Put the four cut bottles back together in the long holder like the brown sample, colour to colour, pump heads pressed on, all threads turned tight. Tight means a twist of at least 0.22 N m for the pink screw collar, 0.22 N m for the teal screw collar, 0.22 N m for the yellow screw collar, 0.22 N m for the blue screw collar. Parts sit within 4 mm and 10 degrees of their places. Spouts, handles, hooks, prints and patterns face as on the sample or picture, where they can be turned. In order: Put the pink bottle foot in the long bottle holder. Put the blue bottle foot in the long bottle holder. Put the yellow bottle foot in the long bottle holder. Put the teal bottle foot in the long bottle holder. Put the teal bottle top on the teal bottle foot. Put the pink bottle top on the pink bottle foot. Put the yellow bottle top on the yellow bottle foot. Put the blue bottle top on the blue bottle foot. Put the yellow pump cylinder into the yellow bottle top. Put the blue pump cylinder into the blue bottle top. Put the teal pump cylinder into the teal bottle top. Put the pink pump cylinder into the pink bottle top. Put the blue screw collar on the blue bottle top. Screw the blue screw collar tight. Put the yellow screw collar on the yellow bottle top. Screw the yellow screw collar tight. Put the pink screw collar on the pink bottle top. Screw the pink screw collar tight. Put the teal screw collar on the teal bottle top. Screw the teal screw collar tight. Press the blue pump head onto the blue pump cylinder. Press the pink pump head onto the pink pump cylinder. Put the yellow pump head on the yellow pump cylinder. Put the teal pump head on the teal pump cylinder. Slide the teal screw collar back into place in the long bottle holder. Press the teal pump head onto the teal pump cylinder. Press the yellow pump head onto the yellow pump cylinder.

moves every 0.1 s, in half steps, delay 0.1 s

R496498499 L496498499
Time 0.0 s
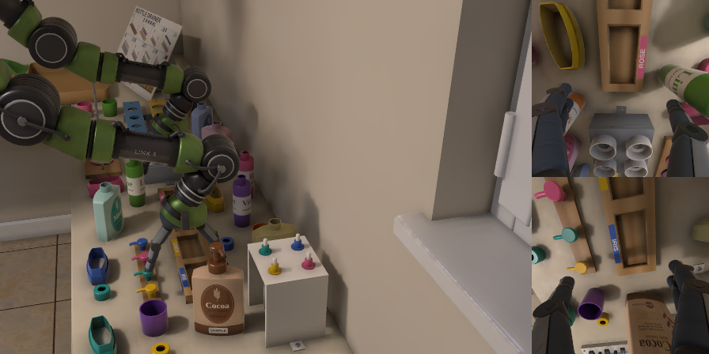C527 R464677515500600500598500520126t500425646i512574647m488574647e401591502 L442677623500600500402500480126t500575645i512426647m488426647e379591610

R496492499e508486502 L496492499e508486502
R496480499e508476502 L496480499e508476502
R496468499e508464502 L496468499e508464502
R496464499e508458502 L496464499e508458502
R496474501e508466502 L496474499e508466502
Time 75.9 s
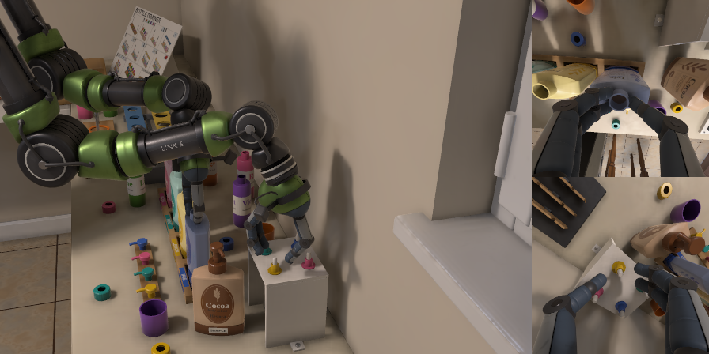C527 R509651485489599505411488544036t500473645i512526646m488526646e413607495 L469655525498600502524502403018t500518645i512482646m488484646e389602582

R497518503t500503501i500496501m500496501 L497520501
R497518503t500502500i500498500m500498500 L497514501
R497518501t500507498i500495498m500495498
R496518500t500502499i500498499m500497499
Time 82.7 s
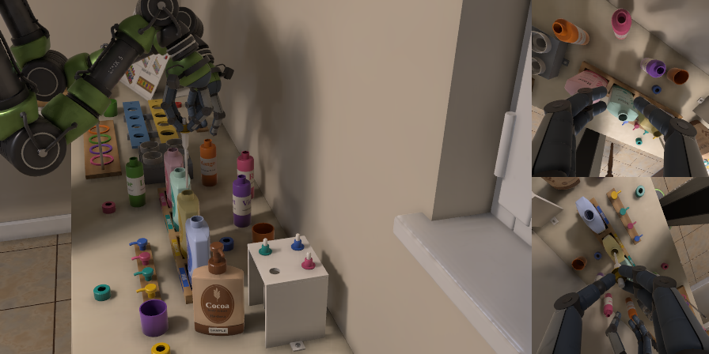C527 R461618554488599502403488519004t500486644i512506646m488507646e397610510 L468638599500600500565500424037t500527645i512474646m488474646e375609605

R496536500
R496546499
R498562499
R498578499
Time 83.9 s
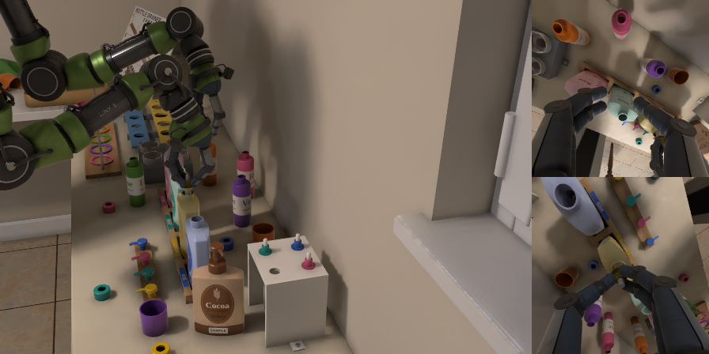C527 R461652554489599502403488519004t500486644i512506646m488507646e386612501 L468638599500600500565500424037t500527645i512474646m488474646e375609605

R498520499
hold
R498502499
hold
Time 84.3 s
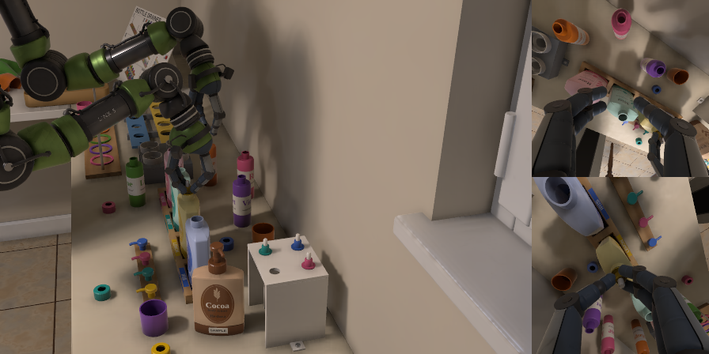C527 R461654554489599502402489519004t500486644i512506646m488507646e385612501 L468638599500600500565500424037t500527645i512474646m488474646e375609605

hold
Rt500505498i500497499m500496499
Rt500502500i500499500m500499500
Rt500499500i500501500m500501500
Rt500498500i500502500m500502500
Rt500496500i500503500m500503500
Rt500495500i500505500m500505500
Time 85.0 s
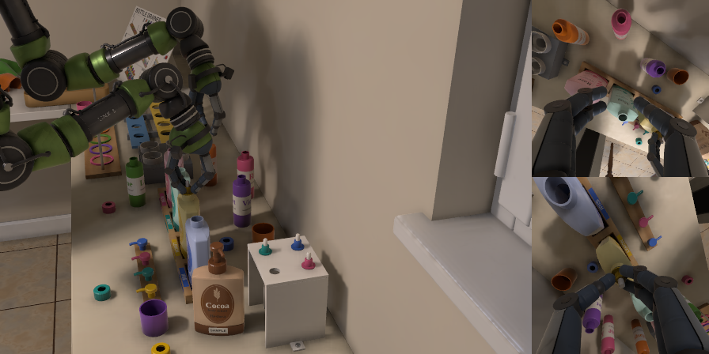C527 R461655554489599502402489519007t500484644i512508646m488508646e385612501 L468638599500600500565500424037t500527645i512474646m488474646e375609605

Rt500488500i500517500m500517500
Rt500491501i500520501m500520501
Rt500496501i500519500m500519500
Rt500501501i500513500
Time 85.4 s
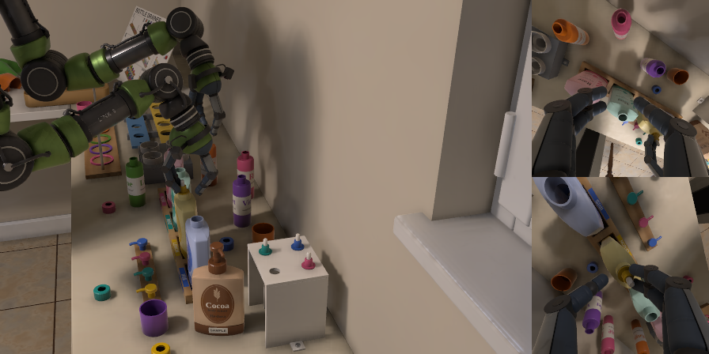C527 R461655554489599502403489519036t500474645i512526646m488526646e385612501 L468638599500600500565500424037t500527645i512474646m488474646e375609605

R498496499i500501500m500500501
R498486499t500501500i500495501m500495501
R498474499i500493501
R501456496500502500500m500496500
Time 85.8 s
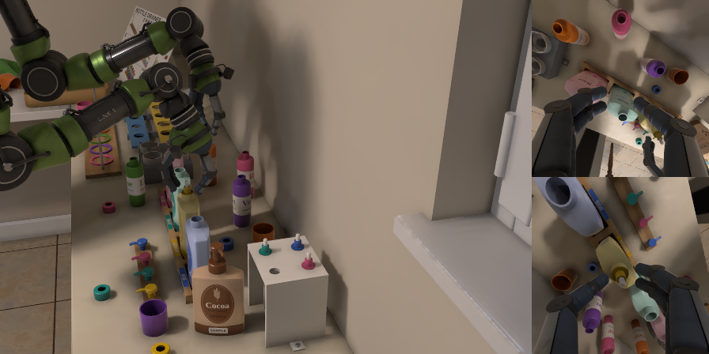C527 R461654554489599502402489519035t500475645i512527647m488527647e385612501 L468638599500600500565500424037t500527645i512474646m488474646e375609605

R508442490500504500500
R533438470500510500500
R557444445500514500500
R580460426500520500500
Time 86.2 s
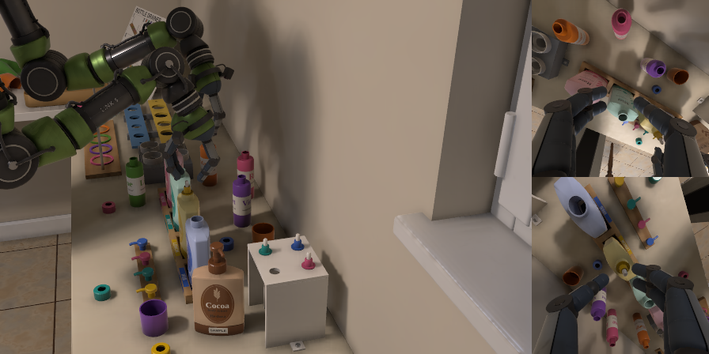C527 R466644549489599503403489524032t500475645i512524647m488524647e389612503 L468638599500600500565500424037t500527645i512474646m488474646e375609605

R590474415500522500500
R594486410500524500500
R595492408498522499500
R594496410498522499500
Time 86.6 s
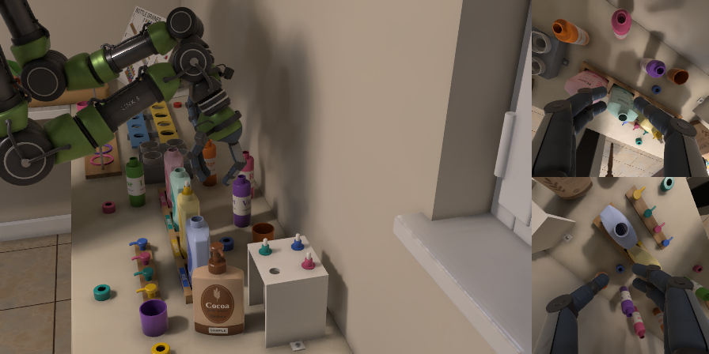C527 R482640535489599505408488536032t500475645i512524647m488524647e397611504 L468638599500600500565500424037t500527645i512474646m488474646e375609605

R596496410498522499500
R596496410500524500500
R596496410500524500500
R596498410498524499500
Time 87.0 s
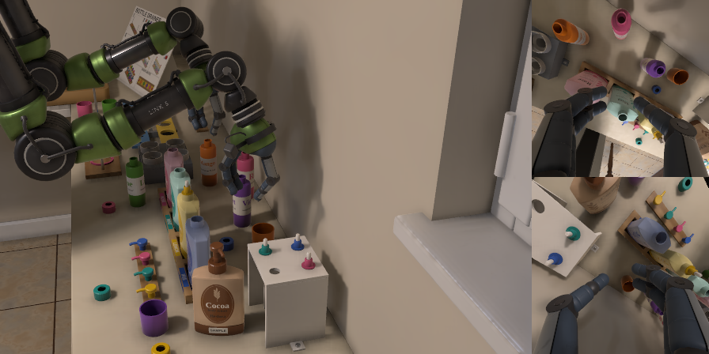C527 R499640519489599506413487548032t500475645i512524647m488524647e409608504 L468638599500600500565500424037t500527645i512474646m488474646e375609605

R596502412499522497500
R590510421499520497500
R580520436501518498500
R556532466498512499500
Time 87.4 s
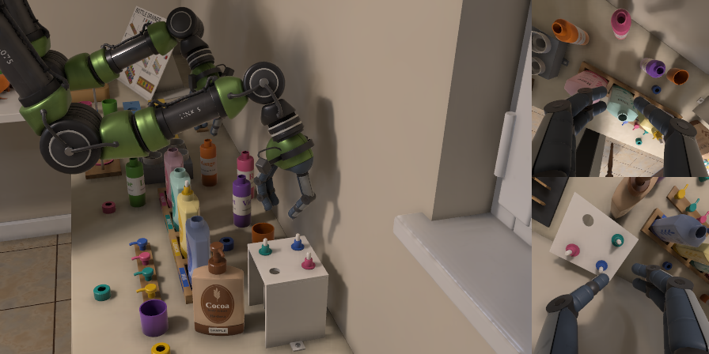C527 R513641507490599507419487558032t500475645i512524647m488524647e419604502 L468638599500600500565500424037t500527645i512474646m488474646e374609605

R532540495
R510530508499502497500
R501514509
R497502503
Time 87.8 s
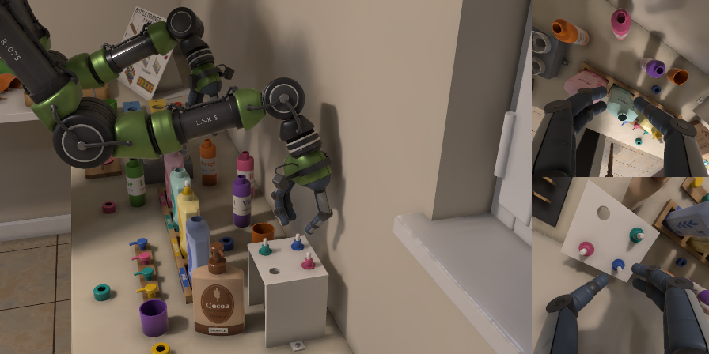C527 R519647505490599508422488561032t500475645i512524647m488524647e426601502 L468638599500600500565500424037t500527645i512474646m488474646e374609605

hold
R498498499500500500500
R498502499t500502500i500497500m500497500
R500512500t500503499i500497499m500497499
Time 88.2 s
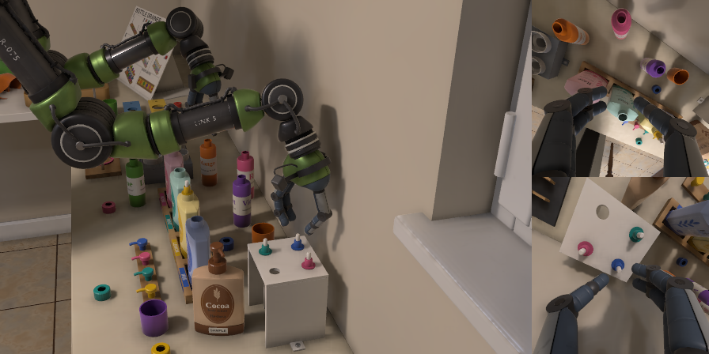C527 R519647505491599508422488561032t500475645i512524647m488524647e425601502 L468638599500600500565500424037t500527645i512474646m488474646e374609605

R497526501t500502500i500498500m500498500
R497538501t500502499i500498499m500498499
R497546501t500500501i500499500m500499500
R497542501t500502500i500498500m500498500
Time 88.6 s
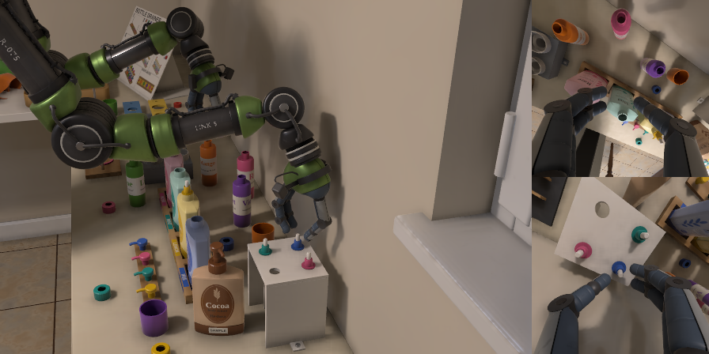C527 R519652505490599508422488561026t500478645i512521646m488521646e425601502 L468638599500600500565500424037t500527645i512474646m488474646e374609605

R497534501t500505499i500496499m500496499
R497520501t500499500i500501500m500500501
Rt500498501
Ri500502501m500502501
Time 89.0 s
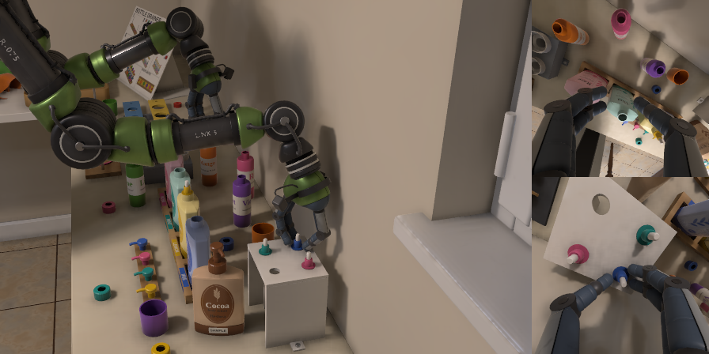C527 R520657505491599507422488561022t500481644i512520646m488520647e425602502 L468638599500600500565500424037t500527645i512474646m488474646e374609605

Rt500496502m500501500
Rt500495502
Rt500501501i500496500m500495500
Rt500503501i500495500
R497504503t500503501i500495500m500494500
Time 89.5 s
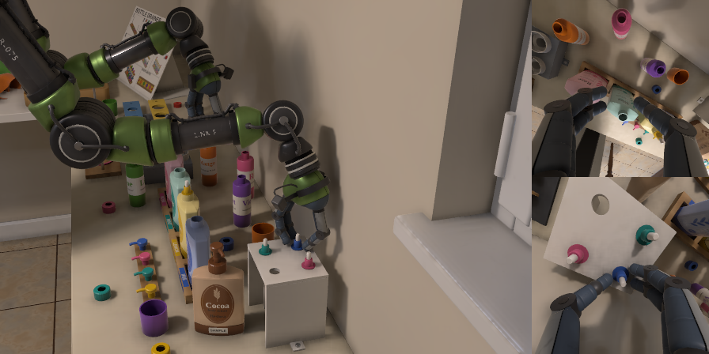C527 R520657505491599507422489561020t500482645i512519647m488519647e425602502 L468638599500600500565500424037t500527645i512474646m488474646e375609605

Rt500504501i500495500m500494500
Rt500504501i500495500m500494500
Rt500505500i500494500m500494500
Rt500501500i500494500m500494500
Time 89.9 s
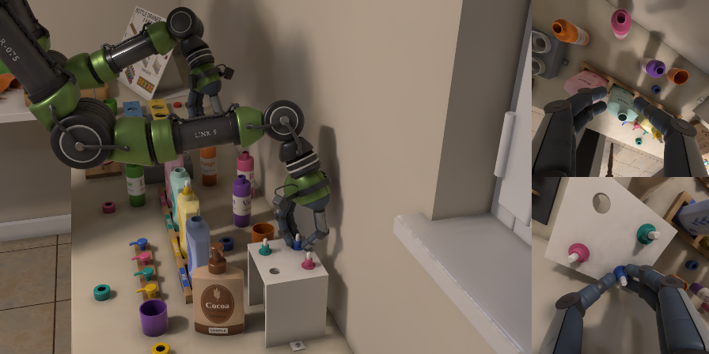C527 R520657505491599507422489561009t500486646i512513647m488512647e425602502 L468638599500600500565500424037t500527645i512474646m488474646e375609605

Rt500499500i500499500m500494500
R496500500t500502499i500498499m500498499
R496482500t500506498i500496498m500498498
R496460500t500510496i500494497m500496497
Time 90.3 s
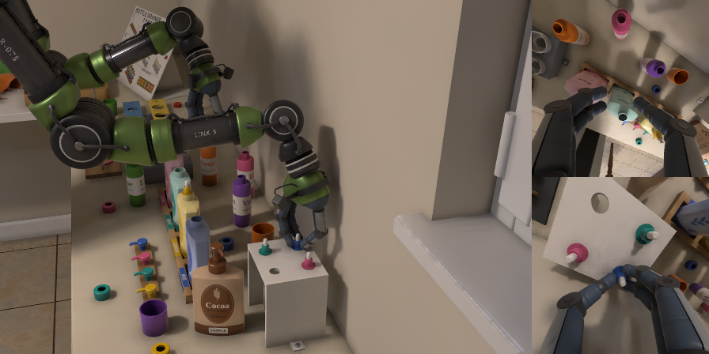C527 R520657505491599507422488561006t500487645i512511647m488508647e425602502 L468638599500600500565500424037t500527645i512474646m488474646e374609605

R497426501i500493497
R496402500m500495498
R497382501i500492497
R496374500
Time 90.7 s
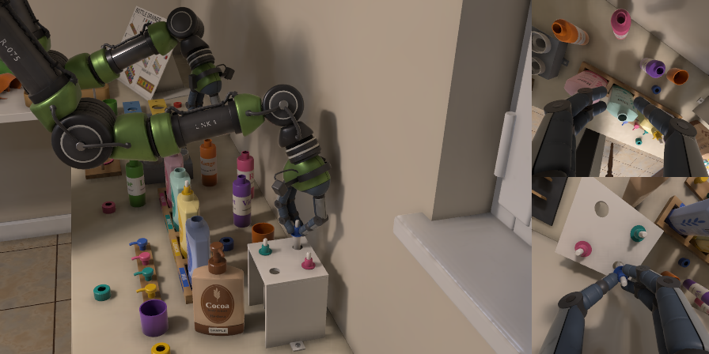C527 R519648505491599508422488561003t500489645i512511647m488507646e425601502 L468638599500600500565500424037t500527645i512474646m488474646e374609605

R488378504
R471390508499498502500
R441414520499492502500
R411438532499488502500
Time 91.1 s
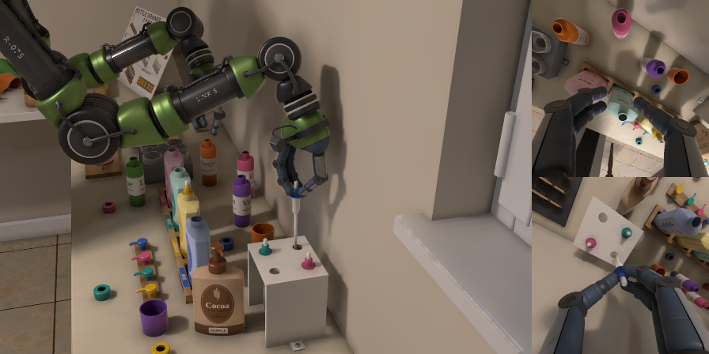C527 R517625506491599507422488561003t500489644i512511647m488507646e428600503 L468638599500600500565500424037t500527645i512474646m488474646e374609605

R386458540499484502500
R379464544500482500500
R377468543502482501500
R379470544501482503500m500497499
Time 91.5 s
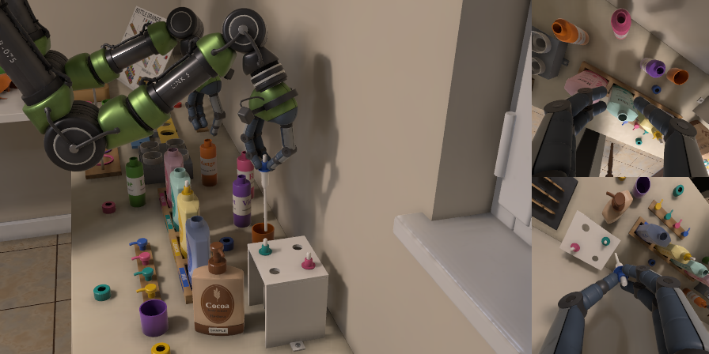C527 R499617513491599506416489553003t500489644i512511647m488507646e415606504 L468638599500600500565500424037t500527645i512474646m488474646e374609605

R380472544501482503500
R382476545499482502500
R392488542499482502500
R406504539499486502500
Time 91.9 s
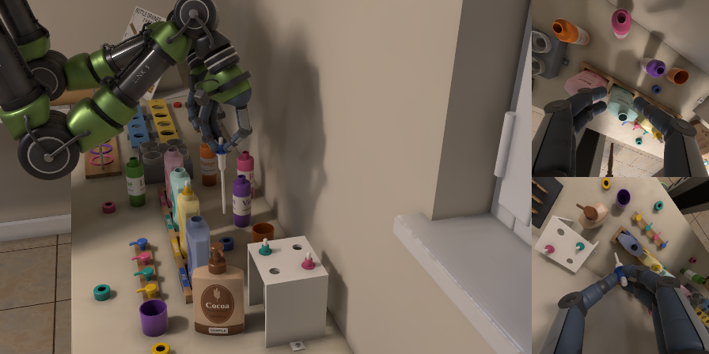C527 R479613520490599505411489544003t500489644i512511647m488507646e403610504 L468638599500600500565500424037t500527645i512474646m488474646e375609605

R437524530501490503500
R469538520
R491532512
hold
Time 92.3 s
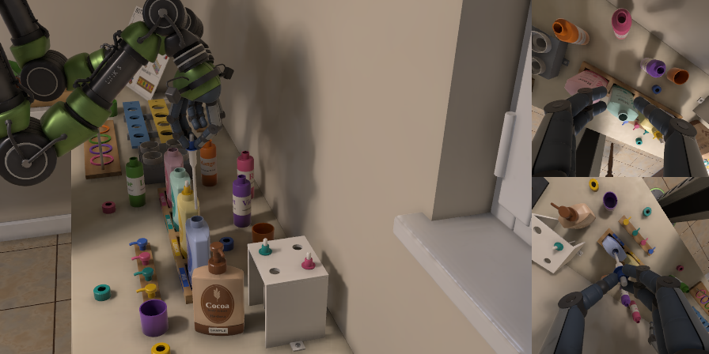C527 R469617525489599505409488539003t500489644i512511647m488507646e395611503 L468638599500600500565500424037t500527645i512474646m488474646e375609605

hold
hold
hold
R498510499
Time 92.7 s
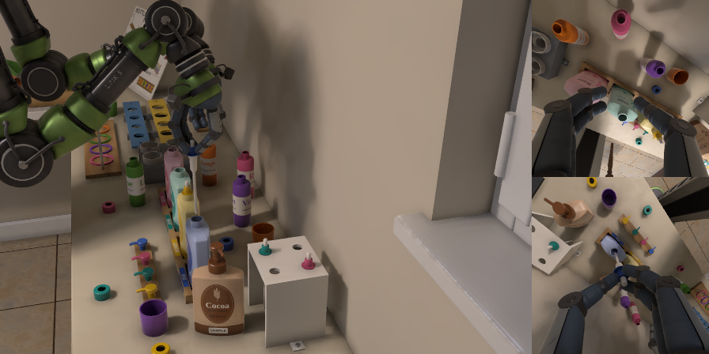C527 R469618525488599505409487539003t500489644i512511647m488507646e395611503 L468638599500600500565500424037t500527645i512474646m488474646e375609605

R501522498498500499500
R501538498
R500548500
R498562499
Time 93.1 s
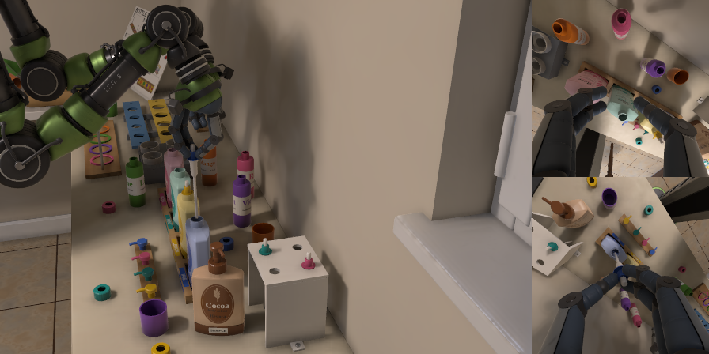C527 R470622525489599504409488539003t500489644i512511647m488507646e392612502 L468638599500600500565500424037t500527645i512474646m488474646e375609605

R498576499
R498588499500500500500
R496596499
R497592501i500491496m500498499
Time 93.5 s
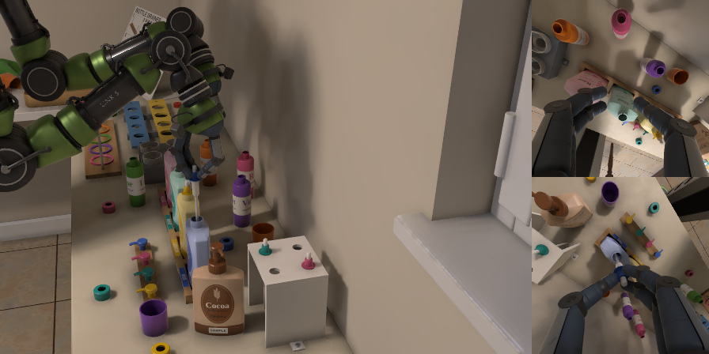C527 R470635525488599504409488539003t500489644i512511647m488507646e386612499 L468638599500600500565500424037t500527645i512474646m488474646e375609605

R496582500
R497566501
R498552499
R498540499
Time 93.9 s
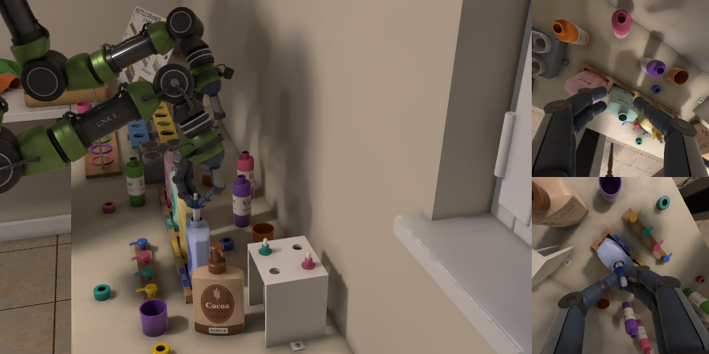C527 R470648525488599504409487539003t500489644i512511646m488507646e383613498 L468638599500600500565500424037t500527645i512474646m488474646e375609605

R498530499
R498518499
hold
hold
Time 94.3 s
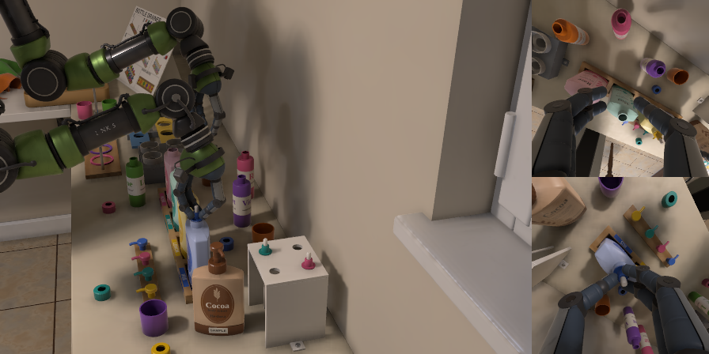C527 R470654525488599504409488539003t500489644i512511646m488507646e382613497 L468638599500600500565500424037t500527645i512474646m488474646e375609605

hold
Rt500503499i500495498m500499500 L497494514
Rt500499500i500499500m500499500 L497488531500502500500
R497488501t500498500i500501500m500502500 L495486552
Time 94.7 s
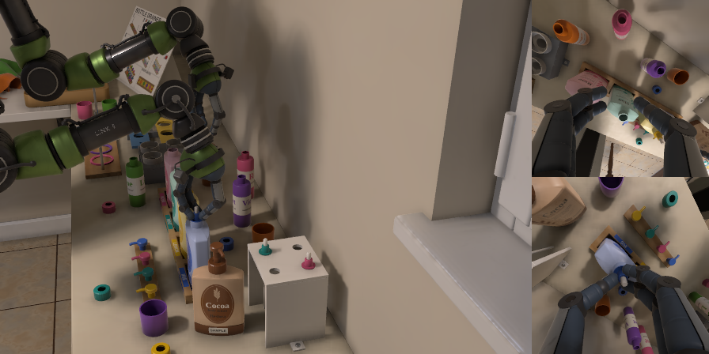C527 R470654525488599504409488539004t500489644i512512647m488507646e382613497 L468637601500600500565500424037t500527645i512474646m488474646e375609606

R498476499t500497500i500503500m500503500 L495490562
R501454498t500497500i500504500m500505500 L496500556500502500500
R508438490t500492500i500508499m500512500 L496510544
R533434470500498500500t500490501i500510500m500514501 L496512522
